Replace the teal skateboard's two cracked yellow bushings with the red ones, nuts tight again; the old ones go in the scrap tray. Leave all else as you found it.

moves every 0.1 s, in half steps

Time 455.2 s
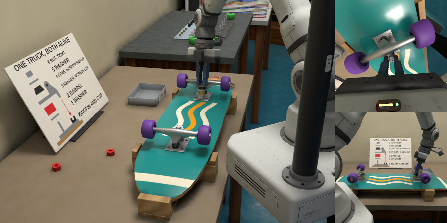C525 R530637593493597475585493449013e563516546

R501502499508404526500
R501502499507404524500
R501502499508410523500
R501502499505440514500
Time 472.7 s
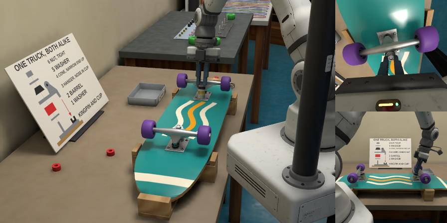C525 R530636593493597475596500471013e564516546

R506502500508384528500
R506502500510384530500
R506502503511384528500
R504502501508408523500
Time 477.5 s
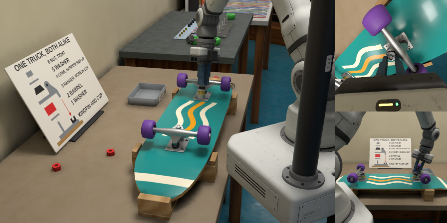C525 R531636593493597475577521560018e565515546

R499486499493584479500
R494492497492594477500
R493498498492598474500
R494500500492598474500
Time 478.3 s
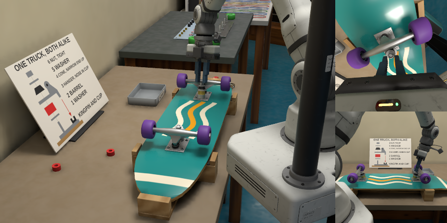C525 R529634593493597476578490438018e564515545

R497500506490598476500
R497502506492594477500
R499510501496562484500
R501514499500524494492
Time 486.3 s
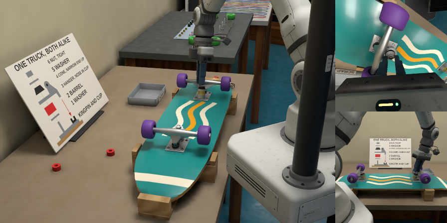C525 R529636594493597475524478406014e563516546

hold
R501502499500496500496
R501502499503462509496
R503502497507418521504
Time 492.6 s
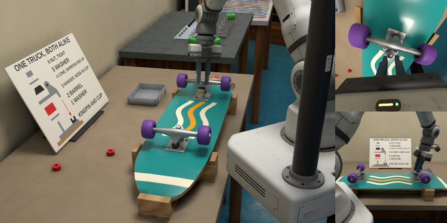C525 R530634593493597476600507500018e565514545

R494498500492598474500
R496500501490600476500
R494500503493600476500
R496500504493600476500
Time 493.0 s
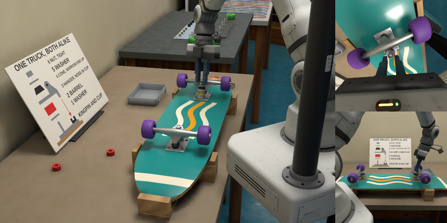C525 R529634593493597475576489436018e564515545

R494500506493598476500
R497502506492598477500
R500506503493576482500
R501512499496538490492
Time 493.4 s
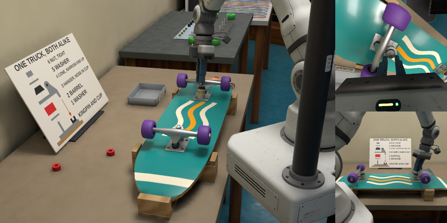C525 R529634594493597475529478407018e564516546

R503514497500510497500
R501510499
hold
R501504499500498500496
R501502499501470507496
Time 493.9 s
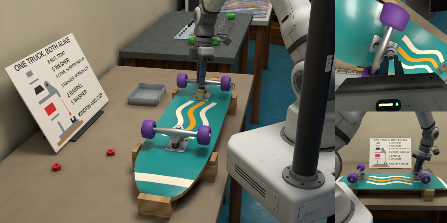C525 R529636594493597475525478406013e563516546

R501502496505428517504
R504502496508396526500
R504502496510384530500
R506502497510382530500
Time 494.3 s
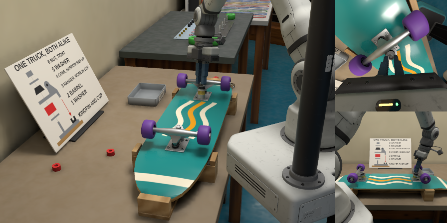C525 R529636593492597475577490437013e564516546

R506502497511382528500
R507504499511382528500
R506504500511382528500
R506504500510382527500
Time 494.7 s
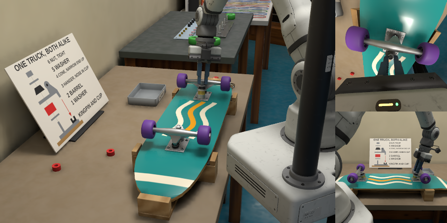C525 R530636593492597475599511512013e564515545

R506504503510382527500
R503504503507410521500
R501504501503454511510
R500504500503486503505
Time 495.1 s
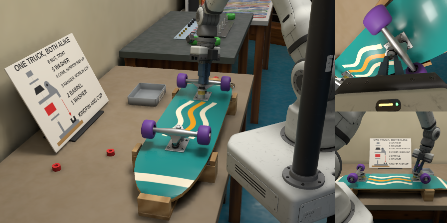C525 R531636593493596475573522565013e565515546

hold
R501496501500518494500
R501486501496550487500
R499482499493578482500
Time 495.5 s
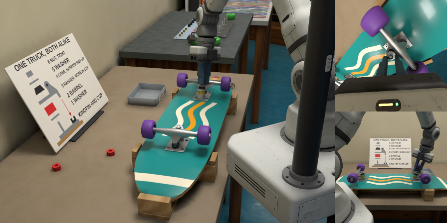C525 R531635593493597475581520555018e565515545

R497490497492592477500
R493498498492598474500
R492500500492598474500
R494498500493598476500
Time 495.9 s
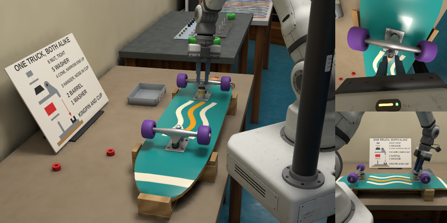C525 R530634593493597475600505492018e564515545

R496500501493600476500
R494500503493600476500
R493500504490600476500
R496500504490598476500
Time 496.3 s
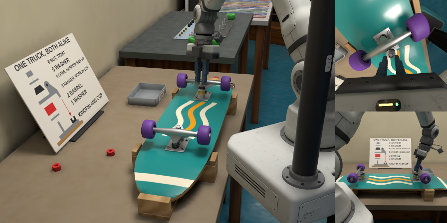C525 R529634593493597475570487430018e564515545

R497502506493598476500
R500506503496574482500
R501512499497538491492
R503514497
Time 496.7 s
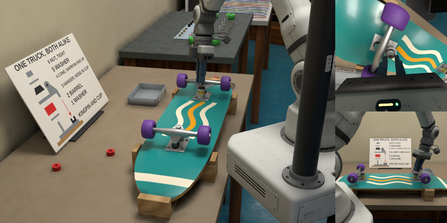C525 R529635594493597475526478406018e564516546

hold
hold
R501502499500500500495
R501502499503472506500
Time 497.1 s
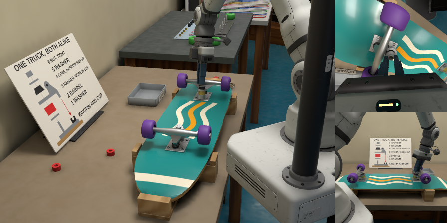C525 R529636594492597475525478406013e564516546

R503502497505428517500
R504502496508394526500
R504502496510384530500
R506502497511382528500
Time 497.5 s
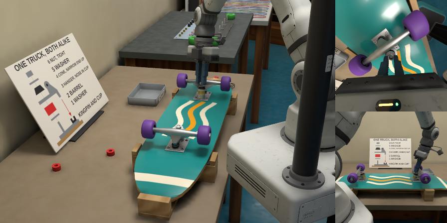C525 R529636593492597475577490437013e564516546

R506502497511382528500
R506502500511382528500
R506502500510382530500
R506504503511382528500
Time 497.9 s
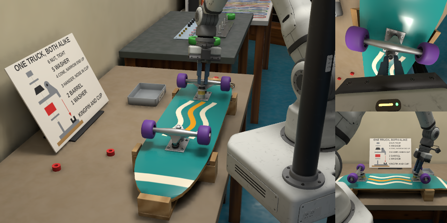C525 R530636593492597475599511512013e564515545

R506504503511382528500
R503504503508410523500
R501502501504454510510
R500502500501486501505
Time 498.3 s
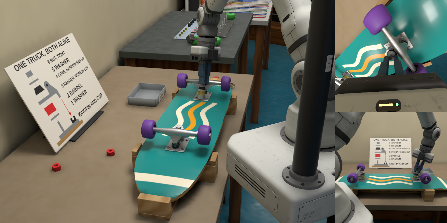C525 R531636593492596475573523565013e565515546

hold
hold
hold
R500494500499520496500
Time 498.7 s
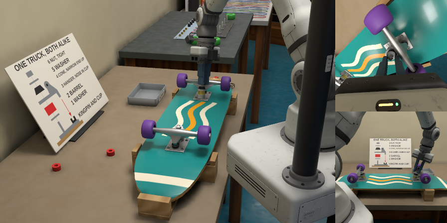C525 R531636593493597475571522567018e565515546

R500486500497550489500
R499484499495578480500
R497490497492592477500
R493498498490598476500
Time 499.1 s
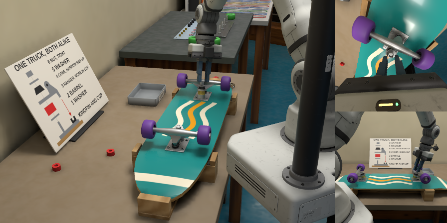C525 R531634593493597475598512518018e565514544

R493500501493598476500
R493500501493598476500
R494500500492600474500
R496500501492600474500
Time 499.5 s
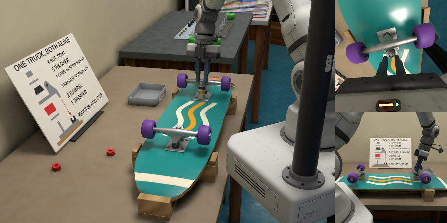C525 R530634593493597475591496458018e564515545

R496500504492600474500
R496500504493598476500
R497500506493598476500
R499506504495576483500
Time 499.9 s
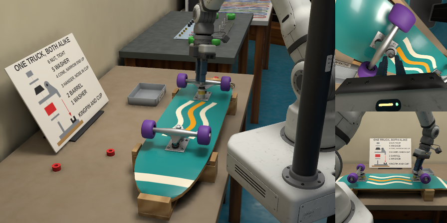C525 R529634594493597475534479408018e564515545

R500514500497538491500
R503514497
hold
hold
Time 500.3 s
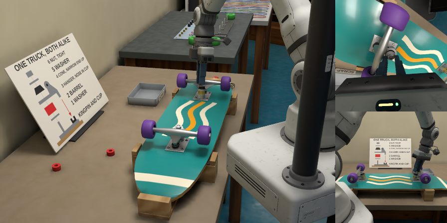C525 R529636594493597475525478406018e563516546

R500502500500500500500
hold
R500502500500500500492
hold
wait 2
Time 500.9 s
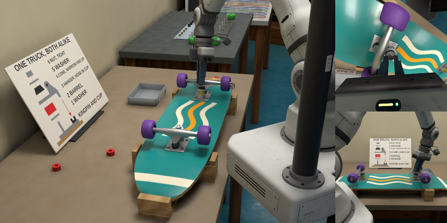C525 R529636594493597475525478406013e563516546

R501500499500490503500
R501500499504450513496
R503498497507410521504
R504498496510388527500
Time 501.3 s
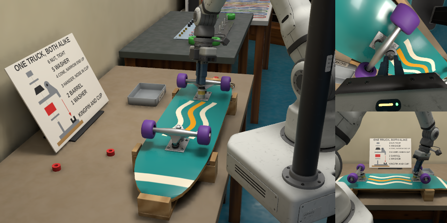C525 R529636593493597475555483418013e563516546

R506498497508386528500
R506500497510384530500
R506500500511384528500
R506500500511384528500
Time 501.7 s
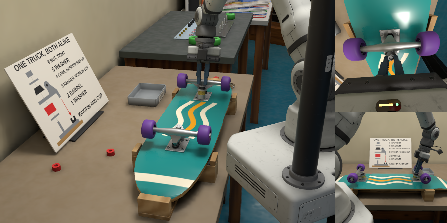C525 R530636593492597475596501473013e564515545

R507500502510384527500
R506500503511384528500
R504500504510394527500
R503500503507434516500
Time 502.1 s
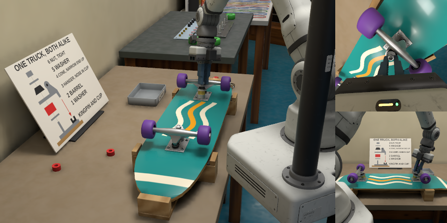C525 R531636593492597475584520551013e565515546

R501500501503474506510
R500500500501496501505
hold
R500500500
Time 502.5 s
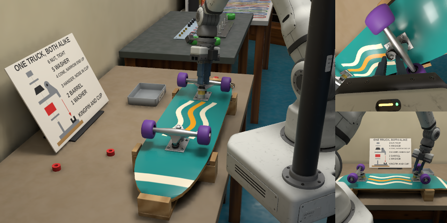C525 R531636593492597475571523567019e565515546

hold
hold
R500498500500508497500
R500490500497536491500
